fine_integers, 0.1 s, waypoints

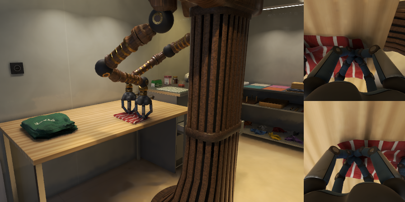R 697 -38 818, 0 0 -100, -72 70 0, 5, tips 0 -14 174, 13 -2 172, -2 11 172, -7 -2 170. L 511 -28 817, 0 0 -100, -70 -72 0, 5, tips 0 13 173, 9 3 171, 0 -12 173, -15 0 174. Base. Camera -684 1085 1319, 69 -69 -22, -71 -70 0
69684,-3795,81839,12251,-28923,-10,542,0,-1400,17400,1313,-184,17239,-219,1101,17217,-683,-175,16987,51095,-2821,81652,29090,-11849,34,528,0,1294,17292,895,287,17109,15,-1194,17275,-1462,25,17385,0,0,0

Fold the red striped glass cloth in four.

69670,-3835,81570,12244,-28910,-25,0,0,-598,16898,-187,18,16438,-19,-198,16417,117,27,16486,51044,-2793,81220,29075,-11858,-5,0,0,395,16792,-706,-13,16209,15,607,16175,738,25,16085,20,36,4
